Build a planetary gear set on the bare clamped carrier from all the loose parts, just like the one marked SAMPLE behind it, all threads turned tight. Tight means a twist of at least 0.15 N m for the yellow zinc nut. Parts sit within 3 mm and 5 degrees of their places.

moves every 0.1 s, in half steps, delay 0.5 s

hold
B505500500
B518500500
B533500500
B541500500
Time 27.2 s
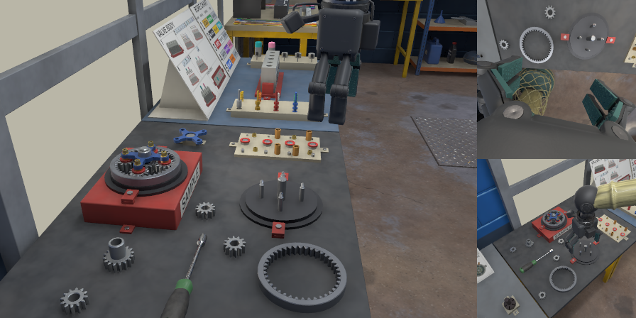C528 R536558402501600500537500593112e641470455

B540500500
B530500500
B515500500
hold
R505496496
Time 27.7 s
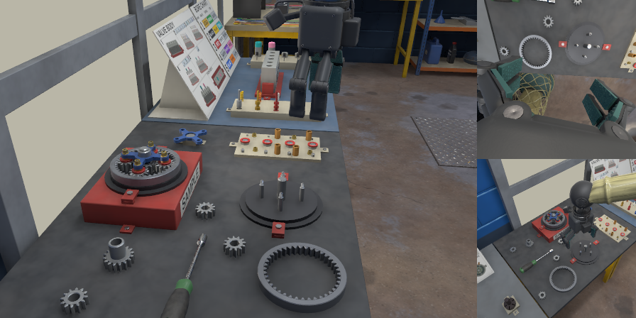C528 R527558405500600500537500593112e634470458

hold
hold
hold
hold
hold
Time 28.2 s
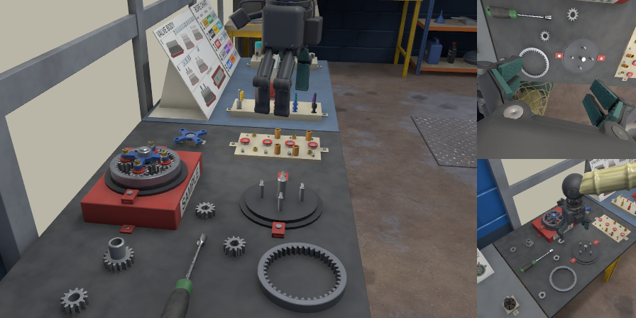C528 R518558409501600500537500593112e622470462

hold
R505512493500496500460
R512526486500488500460
R519552475500480500460
R522574467500474500460e479520512
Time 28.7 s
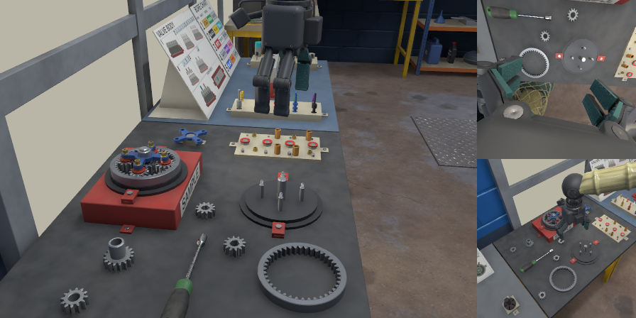C528 R517558409501600500537500593112e622470462

R527596463500472500462e468526515
R525608465500472500500e460528514
R520616471498476501500e453528509
R515618478498482501500e448530505
R512610486500488500500e446530502
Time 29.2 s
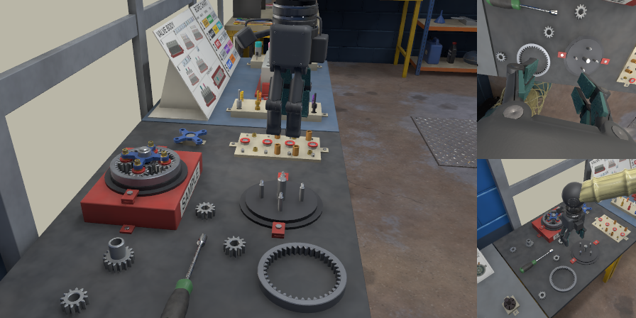C528 R520566405501600500526500596065e621471463

R508598491500494500500e449528500
R503572495e462522500
R502544499498498501500
R500520500
hold
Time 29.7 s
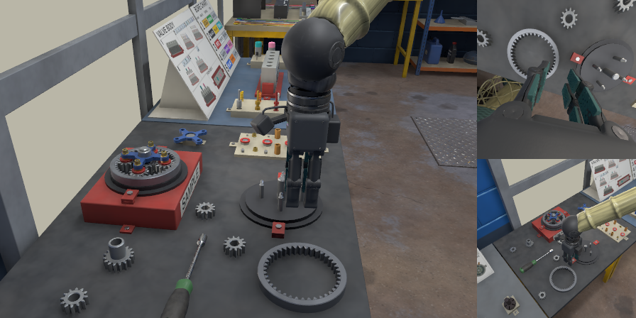C528 R526596397501600500505500600036e609478465

hold
hold
hold
R500512500
R500526500501502502500
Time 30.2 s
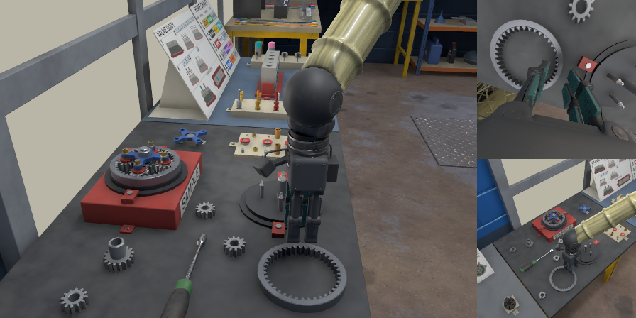C528 R527610397500600499503500600036e600484465

R500538500
R498542501e475516497
R500540500
R500530500
R502516499
hold
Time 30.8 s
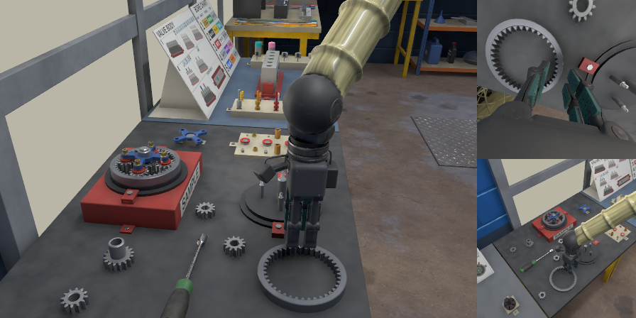C528 R527614397500600500503500600036e598484464

hold
R500498500500500500464
hold
hold
hold
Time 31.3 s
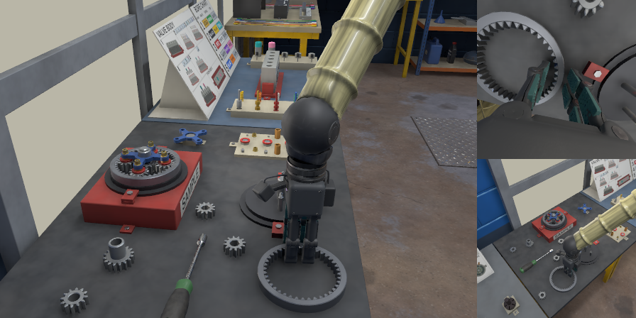C528 R527622397500600500504500600036e593487464

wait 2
R498484497514500499500
R499464493532500498500e471442421
R500436477554500498500e452442400
R499418463572500497500e430466395
R497418451577500498500e408492390
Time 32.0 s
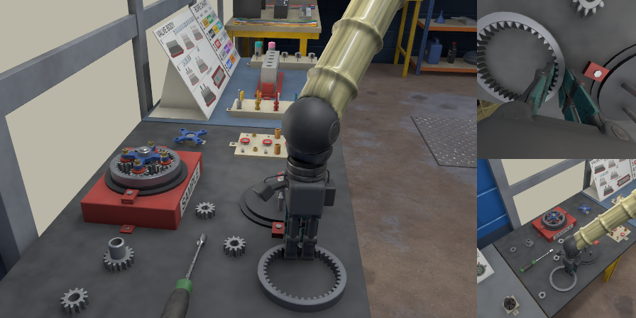C528 R527622397500600500503500600020e593487464

R497428444574500497500e398510384
R496446447560500498500
R498462456543500499500
R500470477523500500500
R500472500507498499500
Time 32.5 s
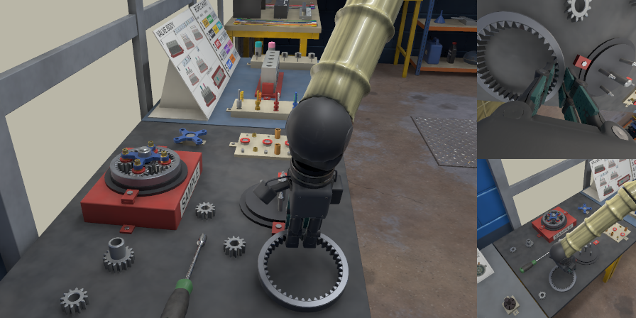C528 R527610393501594535503465593020e583477445

R500476528500494500500
R497478548500486500500e536486543
R498476568501478502500e551488564
R494478589501472502500e565488582
R492480603500468500500e578490589
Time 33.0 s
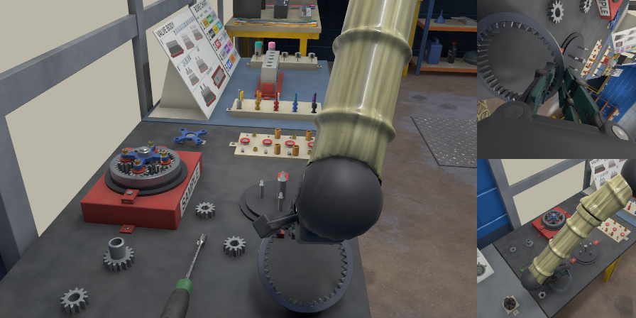C528 R526597382502567574502426567020e567474417

R495482606500468500500e586496595
R495480603500468500500e594500596
R494480602500466500500e601508596
R497480597501468502500e603512592
R500482587501470502500e600518581
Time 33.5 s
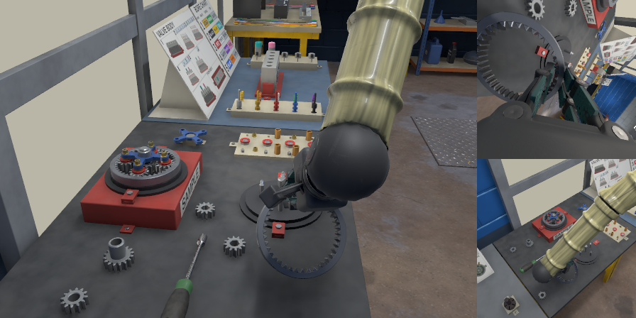C528 R524592397490566575492424565020e578471429

R498488568500476500500e581520564
R498496545500484500500e554518546
R497510525499492498500e521516527
R496524511498496497500e500518516
R493530508491498495500
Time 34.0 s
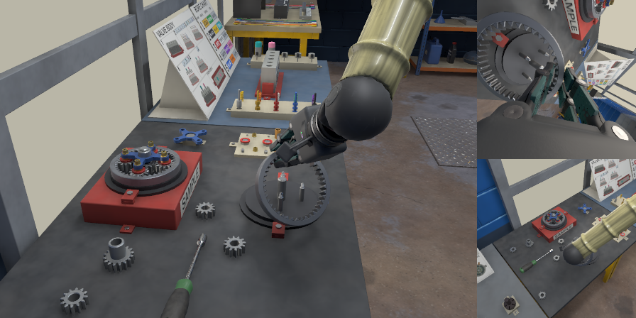C528 R523588426468565569473424559020e602472454

R491532515481500489500
R484536528467500480500
R479544537455500472500e537554560
R475552540450500468500e528568564
R476558537450500468500e513576561
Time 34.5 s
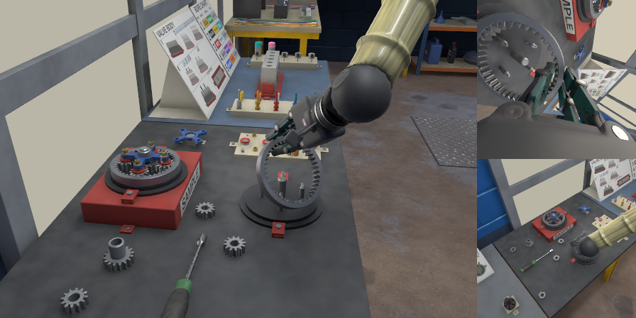C528 R522590438460565565465424555020e613476465

R480560529451500470500e499580554
R485560522452500472500e490582546
R490552513461500477500
R495536507473500485500
R498516501487500493500
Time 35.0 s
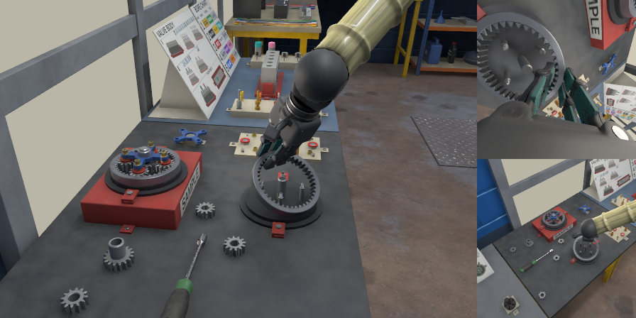C528 R517602445476589540453454575020e619489478

hold
hold
R502496496
R503498495
R505498493
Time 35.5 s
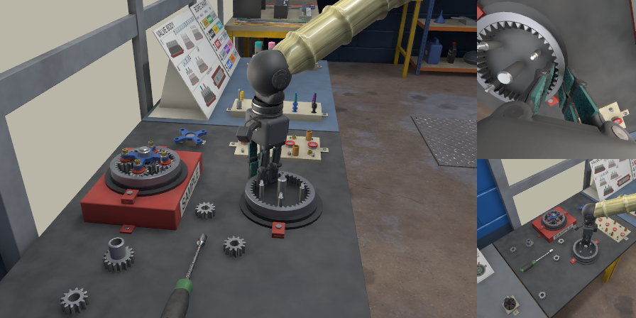C528 R514617451499600502447498585020e617507488

R505496493
R503496495
hold
hold
R500502497500498500510
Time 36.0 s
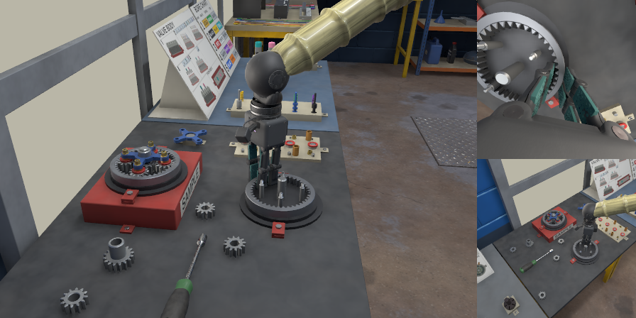C528 R514618451500600500447500585020e617508489

R500500497500498500505
hold
hold
hold
hold
R502484499
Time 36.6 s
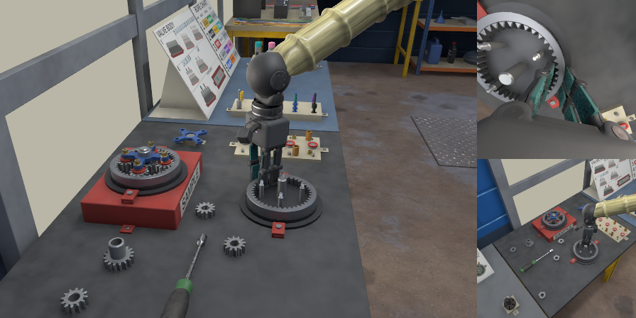C528 R514618450500600500446500584021e617508489

R501462502500502500500
R503432510500504500500e528482500
R507416525500508500509e541482503
R515432554500514500500e551492510
R521462581500522500500e556506517
R528500603500528500500e556522522
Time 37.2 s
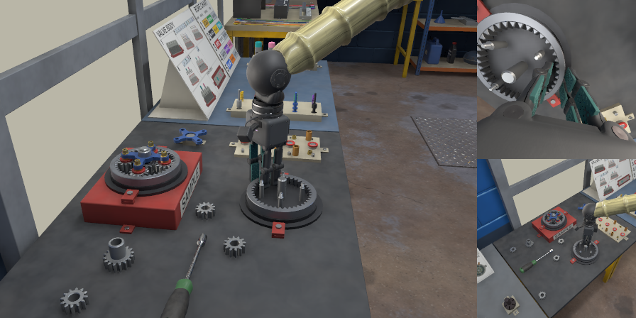C528 R515616450500600500446500584025e617507489

R531526616502532499500e550532524
R532534615502532499500e544536524
R528532603500528500500e538530519
R521524575500522500500e526522513
R513516546502514499500e513514507
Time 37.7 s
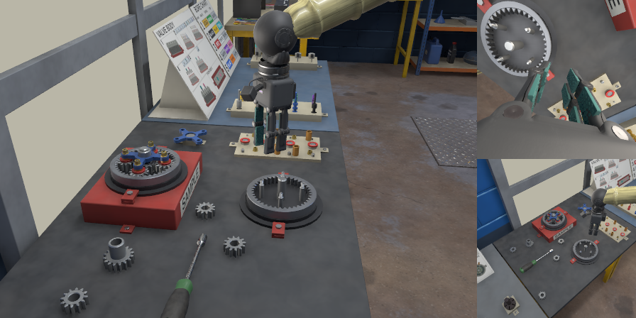C528 R518600463499600500458500591034e629505491

R503508520
R501502504
hold
hold
hold
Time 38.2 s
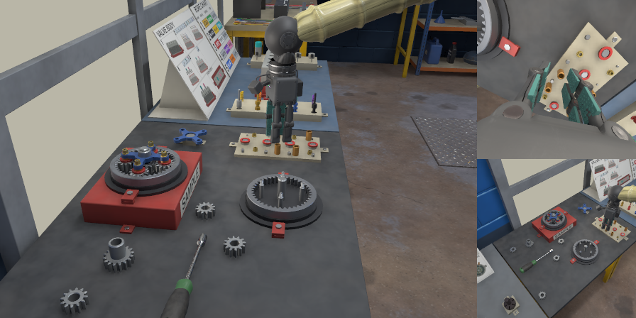C528 R525608489500600499481501598034e640513496

hold
R499498498
R498498497
hold
hold
hold
